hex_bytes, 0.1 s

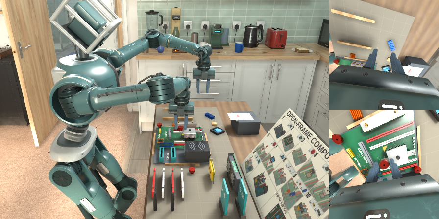R 73 592 1086, 0 100 2, 99 0 -13, 31. L 202 516 1345, 1 100 0, 100 -1 -2, 38. Base. Camera 683, 0 42 91, 100 0 0

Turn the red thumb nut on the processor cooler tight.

8018008008097F6597B6E800800800800800800A85800800800
